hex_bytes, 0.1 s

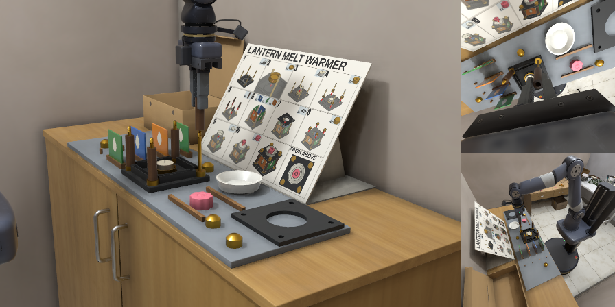R -60 233 1146, 0 100 0, 47 0 -88, 18. Base. Camera 414, 0 29 96, 100 -1 0

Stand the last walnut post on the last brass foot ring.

8037FE863800800800E85800800800
